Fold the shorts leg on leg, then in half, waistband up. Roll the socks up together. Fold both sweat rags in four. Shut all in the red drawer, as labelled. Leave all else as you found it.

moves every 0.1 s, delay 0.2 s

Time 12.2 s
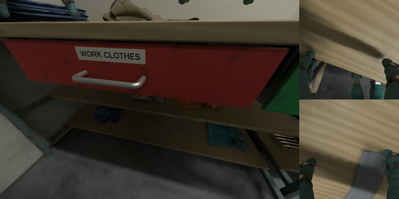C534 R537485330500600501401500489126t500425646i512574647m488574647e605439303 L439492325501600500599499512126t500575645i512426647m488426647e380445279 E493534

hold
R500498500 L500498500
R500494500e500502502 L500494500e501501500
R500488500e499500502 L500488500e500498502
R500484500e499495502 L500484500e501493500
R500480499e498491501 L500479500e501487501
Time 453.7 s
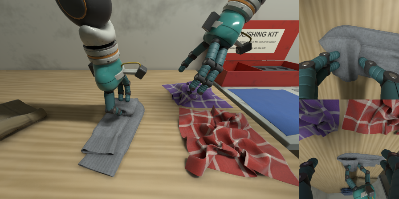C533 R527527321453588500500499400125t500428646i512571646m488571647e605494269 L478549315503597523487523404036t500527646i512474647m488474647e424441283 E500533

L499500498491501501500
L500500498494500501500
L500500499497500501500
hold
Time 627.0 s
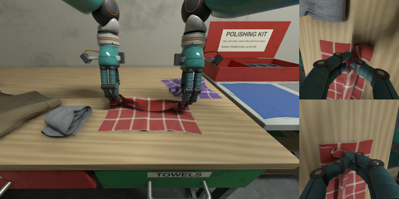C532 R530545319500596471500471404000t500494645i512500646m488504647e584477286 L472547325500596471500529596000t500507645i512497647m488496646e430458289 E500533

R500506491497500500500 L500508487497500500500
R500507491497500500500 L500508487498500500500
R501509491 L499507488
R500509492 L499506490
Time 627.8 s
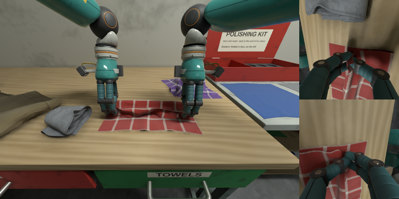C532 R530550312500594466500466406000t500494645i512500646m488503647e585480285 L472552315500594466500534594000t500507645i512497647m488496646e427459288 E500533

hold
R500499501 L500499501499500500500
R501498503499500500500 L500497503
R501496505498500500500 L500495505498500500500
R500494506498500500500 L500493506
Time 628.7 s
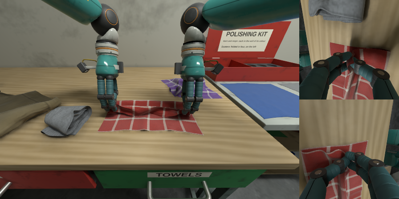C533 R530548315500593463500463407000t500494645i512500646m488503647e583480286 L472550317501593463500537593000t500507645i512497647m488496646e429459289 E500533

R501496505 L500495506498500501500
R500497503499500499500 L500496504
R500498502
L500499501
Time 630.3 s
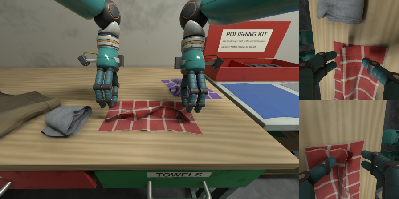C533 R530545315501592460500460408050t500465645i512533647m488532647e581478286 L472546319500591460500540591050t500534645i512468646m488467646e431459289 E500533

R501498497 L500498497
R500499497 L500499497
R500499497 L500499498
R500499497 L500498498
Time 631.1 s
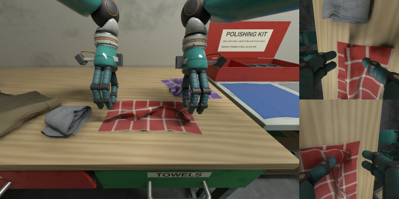C533 R531544313501592460500460408050t500466646i512533647m488533647e583477286 L472544316500591459500541591050t500534645i512467646m488467646e429457289 E500533

R500498497 L500498497
R500498498 L500498497
R500497498 L500497497
R500496497501500501500 L500496497501500500500
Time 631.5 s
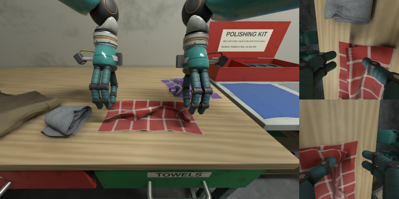C533 R531543312501592460500460408050t500466646i512533647m488533647e584477286 L472544315500591459500541591050t500534645i512467646m488467646e428456288 E500533

R500495497503500501500 L500495497503500500500
R500492497505500500500 L500492498506500500500
R500488498507500500500 L500488498507500500500e492479495
R500484497508500500500 L500484497508500499500
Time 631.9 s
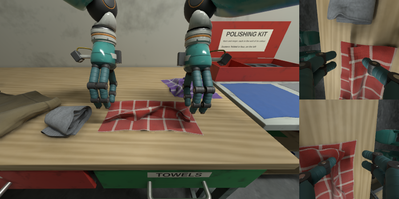C533 R531541310500593463500463407050t500466646i512533647m488533647e586476285 L472542314500593462500538593050t500534645i512467646m488467646e426454288 E500533

R500482497508500500500 L500482497508500499500
R500480498508500500500 L500480497508500500500
R500481497507500500500e509484496 L500481497507500500500
R500488498 L500488498504500500500
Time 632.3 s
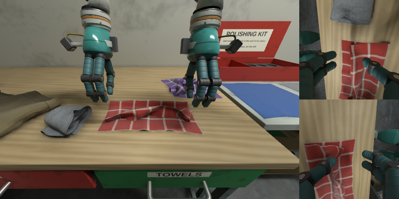C533 R530534310500597474500474403050t500466646i512533647m488533647e591471284 L472534313500597474500526597050t500534645i512467646m488467646e422444285 E500533

L500495500
R500501500
hold
hold
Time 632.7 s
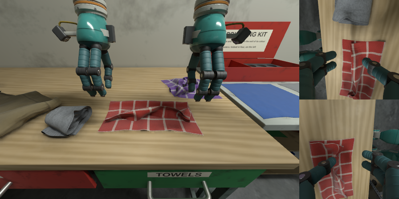C534 R531535309500598479500479402050t500466646i512533647m488533647e594472283 L472536313500598479500521598050t500534645i512467646m488467646e420444283 E500533

L500500499
R500501503501500500500t500508500i500491500m500491500 L500501502501500500500t500492500i500508500m500508500
R500503508502500500500t500502500i500498500m500498500 L499502506t500498500i500501500m500501500
R500505514503500500500t500510498i500493499m500492499 L499504511502500500500t500491498i500507499m500506499
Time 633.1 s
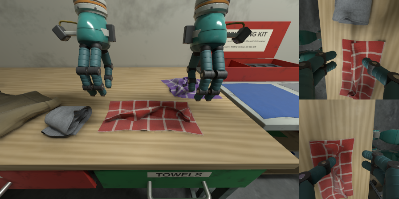C534 R531535309500598479500479402050t500466646i512533647m488533647e594472283 L472536313500598479500521598050t500534645i512467646m488467646e420444283 E500533

R500507519504500500500t500505500i500495500m500494500 L499507514504500500500t500495500i500505500m500504500
R500509521504500500500m500495500 L499509516505500500500i500504500
R500511520505500500500t500503501i500496500m500496500 L499510516505500500500t500497501i500504501m500504501
R499512518505500500500t500505499i500496499m500496499 L499511514505500500500t500497500i500504500m500504500
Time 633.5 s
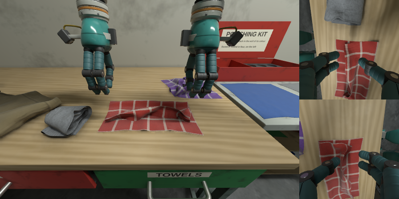C534 R531538317500599484500484401033t500474645i512525647m488524647e591474284 L471538319500599484500516599034t500526645i512475646m488474646e421446284 E500533

R499512516505500500500t500514496i500490497m500489497 L500512512505500500500t500496499i500503499m500502499
R500513514505500500500t500503499i500498499m500497499 L499513511505500500500t500488496i500509497m500509497
R500514512505500500500t500497501i500501501m500502501 L499514510505500500500t500497500i500502500m500502500
R500516510505500500500 L499515508504500500500t500493498i500506499m500506499
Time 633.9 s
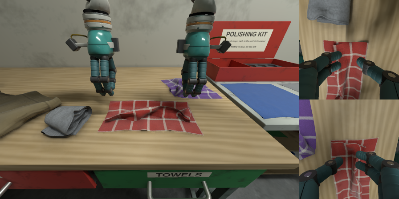C534 R530543324500600491500491400016t500484643i512518645m488517645e589476284 L471544324500600491500509600025t500521644i512479645m488478645e422449285 E500533

R500517508504500500500 L500517506504500500500t500506502i500497502m500498502
R500518506503500500500 L500518506504500500500i500497501m500498501
R500519506503500500500e498507500 L500520504503500500500
R500519505503500500500e499506500 L499520503502500500500
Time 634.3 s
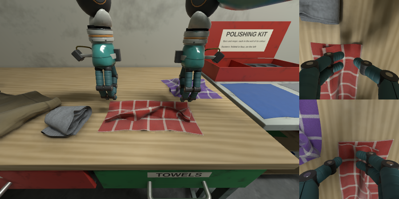C534 R530551328500600497500497400027t500477645i512521646m488521647e588480284 L471551328500600497500503600023t500520645i512481646m488480646e424453286 E500533

R500515502 L499516502502500500500
R500509500501500500500 L499509502
hold
R500501500 L500501500
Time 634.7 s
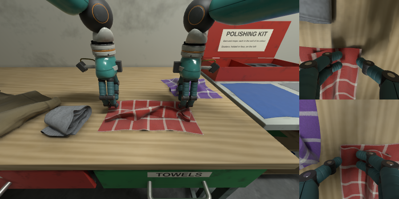C533 R530551330500600499500499400027t500477645i512521646m488521647e587477285 L470552329500600500500500600027t500523645i512479646m488479646e424451287 E500533

hold
hold
L500500500
R500501500 L500501500
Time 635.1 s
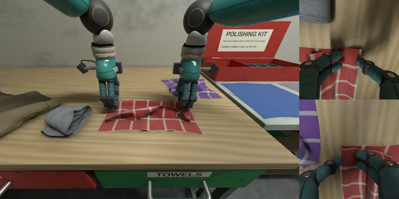C532 R530552330500600500500500400027t500477645i512521646m488521647e587477285 L470553329500600500500500600027t500523645i512479646m488479646e424452287 E500533

R500502500 L500502500
R500503500 L500502500
R500502500 L500502500
R500502500 L500502500
R500502500 L500503500
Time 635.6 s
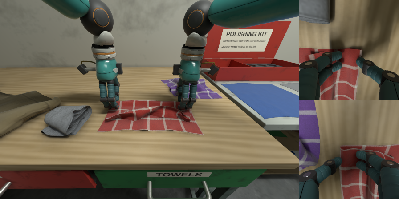C533 R530553330500600500500500400027t500477645i512521646m488521647e587478285 L470553329500600500500500600027t500523645i512479646m488479646e425452287 E500533

R500502500 L500503500
R500503500 L500503500
L500502500
L500502500
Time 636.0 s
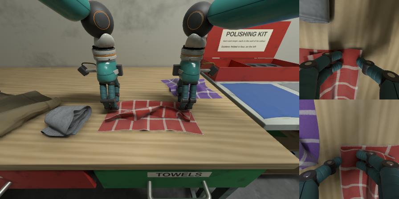C532 R530553330500600500500500400027t500477645i512521646m488521647e587478285 L470554329500600500500500600027t500523645i512479646m488479646e425453287 E500533

R500502500
hold
Li500499501m500499501
Ri500501501
Rt500504500i500496500m500496500 Lt500496501i500504501m500504501
Lt500496500
Rt500504500m500496500 Lt500495500i500505500m500505500
R500501501t500504500i500496500m500496500 Lt500494500i500505500m500506500
Rt500504500m500496500 Li500505500m500506500
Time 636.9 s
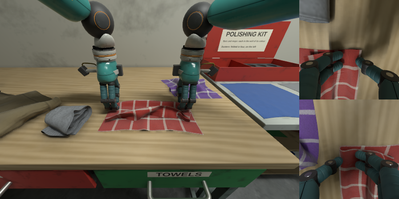C532 R530553330500600500500500400022t500480645i512519646m488519646e587478285 L471554329500600500500500600022t500520646i512481647m488481647e425453288 E500533

Rt500504500i500497500m500496500 Lt500495500i500505500m500505500
R501502501t500504500i500497500m500496500 Lt500494500i500505500m500506500
Rt500505500i500496500m500496500 L500502500t500493499i500505500m500502499
Rt500505500m500495500 Lt500493499i500505500
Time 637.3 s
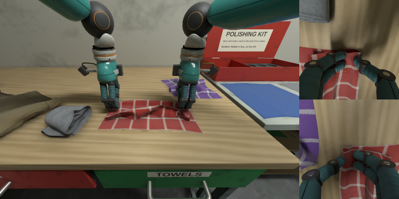C532 R530553330500600500500500400014t500484645i512516646m488515646e587478285 L471554329500600500500500600014t500516646i512486647m488485647e425453288 E500533

Rt500505500i500496500m500495500 Lt500493500i500505500
R501502500t500500499i500496500m500495500 Lt500494500i500506500
Rt500499500i500495500m500495500 L499502500t500494499
R501502500i500495500m500495500 Lt500498498i500504499
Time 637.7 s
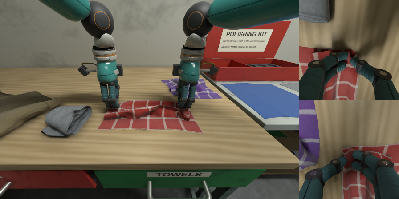C532 R530553330500600500500500400008t500487646i512514647m488511647e587478285 L471554329500600500500500600004t500510646i512490647m488487646e425453288 E500533

Ri500494500m500494500 Lt500489495i500508496m500506498
Ri500494500m500494500 L500502500t500482491i500514494m500512496
R501502501i500493499m500493499 Lt500476487i500518491m500516493
Rt500506498i500495498m500495498 Lt500479488m500512495
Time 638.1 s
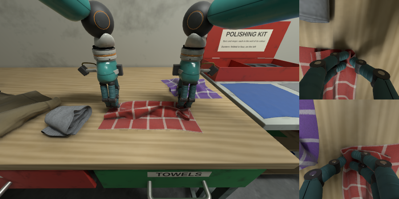C532 R530553330500600500500500400007t500486646i512512647m488507647e587478285 L471554329500600500500500600001t500509646i512492647m488488646e425453288 E500533

R501502501t500515494i500489495m500489494 L499502500
Rt500523489i500483492m500484491 L499502500
Rt500523489i500482491m500484491
R501502500t500519490 L499503500
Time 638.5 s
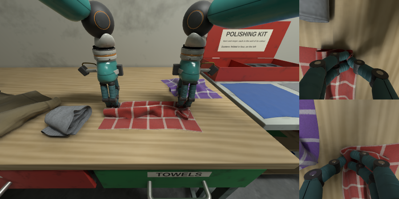C532 R530553330500600500500500400003t500487646i512510647m488503647e587478285 L471554329500600500500500600000t500505645i512492647m488494644e425453288 E500533

Ri500486493
hold
R502503500 L499502500
hold
L499503500
hold
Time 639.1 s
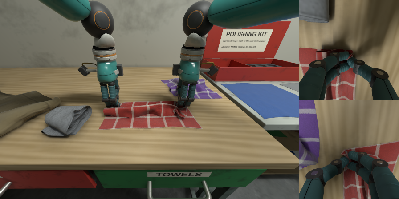C532 R530553330500600500500500400000t500490644i512506646m488503646e587478285 L471554329500600500500500600000t500505645i512492647m488494644e425453288 E500533

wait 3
R502497499 L499497499
R502492498 L499490499
R501484498 L500481499
R501478497 L500476498
R501475495501501500500 L500475495501500500500
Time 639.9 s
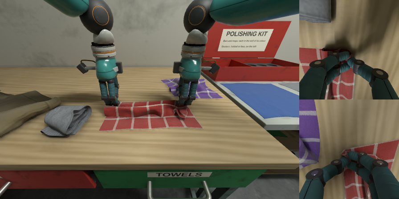C533 R530550329500600500500500400000t500490644i512505645m488503646e588477285 L471551328500600500500500600000t500505645i512492647m488495644e424451287 E500533

R500475494501501500500 L499474495502500500500
R500476494502500500500 L499474495502500501500
R500475494 L500475495502500501500
R500475495502500500500 L500475495502500500500
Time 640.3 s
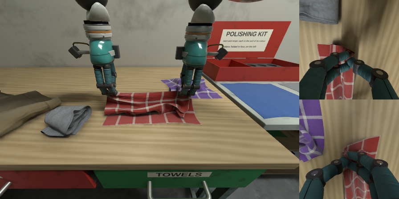C532 R530540327500600502500502400000t500491644i512505645m488503646e590472284 L471540327500600502500498600000t500505645i512492647m488496644e422444285 E500533

R500475496502500500500 L500474496502500500500
R499475498502500500500e502483499 L500474498
R500474500 L500474500501500500500
R500474501501500500500 L500474501502500500500
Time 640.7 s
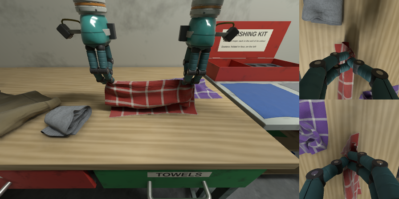C532 R530527325500600506500506400000t500491644i512505645m488503646e594464283 L471527325500600506500494600000t500505645i512492647m488496644e418434281 E500533

R500476502502500500500 L500476502
R500480503 L500480502501500500500
R500485503501500499500 L500485502501500500500e500490495
R500492502 L500493501
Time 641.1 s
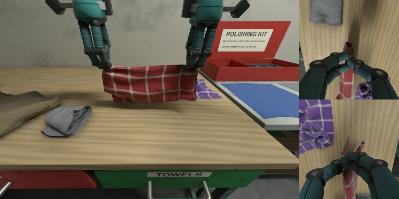C532 R530517326500600508500508400000t500491644i512505645m488503646e594459283 L471517326500600508500492600000t500505645i512492647m488496644e417430278 E500533

R500498500500500500500 L500498501
hold
hold
hold
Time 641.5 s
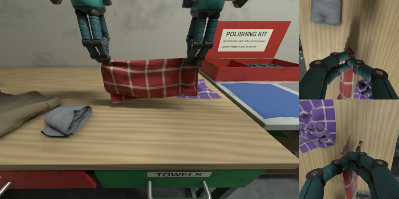C532 R530514326500600509500509400000t500491644i512505645m488503646e594457283 L471514326500600509500491600000t500505645i512492647m488496643e417427277 E500533

hold
hold
hold
hold
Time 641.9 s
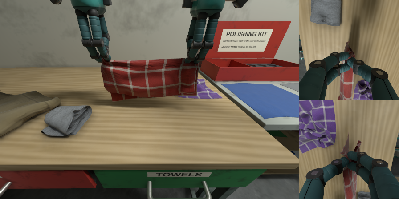C532 R530514326500600509500509400000t500491644i512505645m488503646e594457283 L471514326500600509500491600000t500505645i512492647m488496643e417427277 E500533

hold
hold
hold
hold
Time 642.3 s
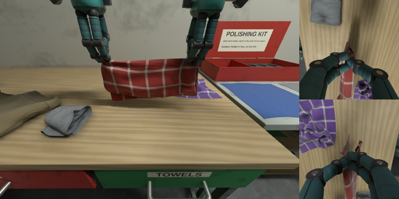C533 R530514326500600509500509400000t500491644i512505645m488503646e594457283 L471514326500600509500491600000t500505645i512492647m488496643e417427277 E500533

hold
hold
hold
R500503503501500500500 L500503503501499500500
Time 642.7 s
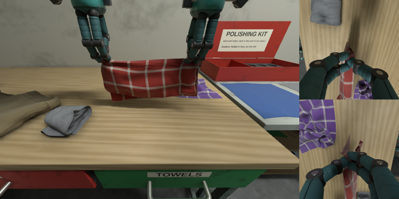C533 R530514326500600509500509400000t500491644i512505645m488503646e594457283 L471514326500600509500491600000t500505645i512492647m488496643e417427277 E500533

R500507506 L500508505502497500500
R500512507502500500500 L500513507502496500500
R499515507503500500500 L500515508502495500500
R499517506503500500500 L500516506503495500500
R500517503503500500500 L500516503503495500500
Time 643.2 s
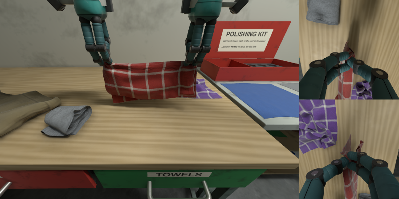C532 R530517328500599510500510401000t500491644i512505645m488503646e593459283 L471518328499599511497489599000t500505645i512492647m488496643e418429278 E500533

R500516500503500500500 L500516500503497500500
R500516496503500500500 L501516496504498500500
R500516493504500500500 L501516493504499501500
R500516491505500500500 L500515491504500501500
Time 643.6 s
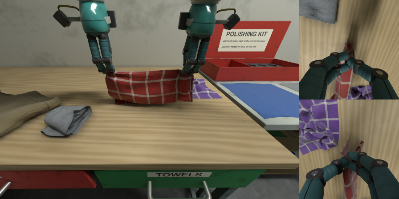C533 R530524330500599515500515401000t500491644i512505645m488503646e593463283 L471525330499599515490485598000t500504645i512492647m488496643e420431280 E500533

R500515489504500500500 L500514490504501500500
R500513489503500500500 L500514489504501500500
R500512488503500500500 L500513489503500500500
R500512487503500500500e505502497 L500512488503500500500
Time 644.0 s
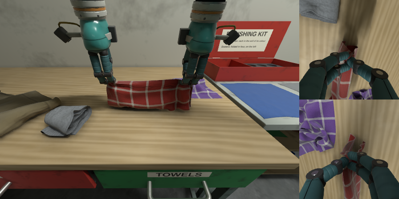C533 R530531326500598521500521402000t500491644i512505645m488503646e596466282 L471531326498598521490479597000t500504645i512492647m488496643e421431280 E500533

R500511487502500500500 L500511487503501500500
R500510486502500500500 L500511486502501501500e505497500
R501511485503500500500 L500512485502501501500e506498501
R501511485503500500500 L500511485503501500500e504500501
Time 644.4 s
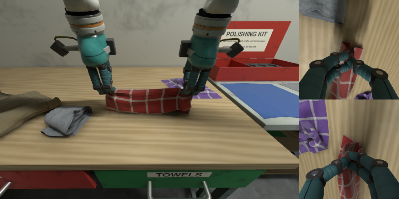C533 R529537320500597525500525403000t500491644i512505645m488503646e598468280 L471537320498597526491474596000t500504645i512492647m488496643e422431280 E500533

R500510485502500500500 L500511485503501500500
R500510485502500500500 L500510486503501500500
R500511485502500500500 L500511486502501500500
R500511486502500500500 L500511486502501500500
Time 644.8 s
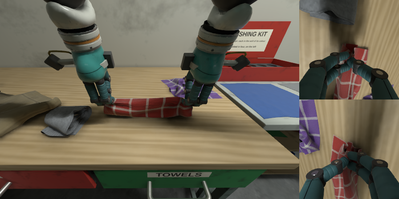C533 R529541315500596529500529404000t500491644i512505645m488503646e600470280 L471542315498596529492471595000t500504645i512492647m488496643e423431281 E500533

R500510486502500500500 L500511486502501500500
R500510486 L500511486502502500500
R500510486501500500500 L500511486
R500510486502500500500 L500511486501502500500e503508504
